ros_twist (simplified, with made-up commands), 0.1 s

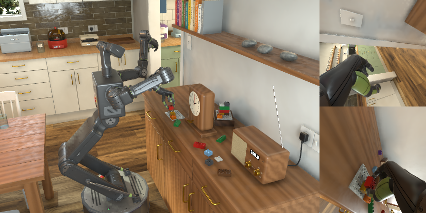R 427 -76 55, 4 -61 -79, 100 6 0, 15, tips 16 25 124, 16 67 125, 7 45 63, -10 43 56, -22 41 51. L 481 541 304, -8 61 -79, -99 -12 1, 26, tips 15 -18 124, 15 -75 126, 7 -43 74, -10 -40 66, -22 -39 59. Base. Camera -191 -1800 888, 27 87 -41, 95 -31 -2

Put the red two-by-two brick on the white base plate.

right_twist: {linear: {x: -0.002, y: -0.009, z: -0.010}, angular: {x: 0.01, y: 0.04, z: -0.04}}
right_gripper: {position: 0.000}
right_thumb: {thumb_x: 0.000, thumb_y: 0.000, thumb_z: 0.000}
right_index: {index_x: 0.000, index_y: 0.000, index_z: 0.000}
right_middle: {middle_x: 0.000, middle_y: 0.000, middle_z: 0.000}
right_ring: {ring_x: 0.000, ring_y: 0.000, ring_z: 0.000}
right_little: {little_x: 0.000, little_y: 0.000, little_z: 0.000}
left_twist: {linear: {x: 0.000, y: 0.000, z: 0.000}, angular: {x: 0.00, y: 0.00, z: 0.00}}
left_gripper: {position: 0.026}
left_thumb: {thumb_x: 0.000, thumb_y: 0.000, thumb_z: 0.000}
left_index: {index_x: 0.000, index_y: 0.000, index_z: 0.000}
left_middle: {middle_x: 0.000, middle_y: 0.000, middle_z: 0.000}
left_ring: {ring_x: 0.000, ring_y: 0.000, ring_z: 0.000}
left_little: {little_x: 0.000, little_y: 0.000, little_z: 0.000}
cmd_vel: {linear: {x: 0.000, y: 0.000}, angular: {z: 0.00}}
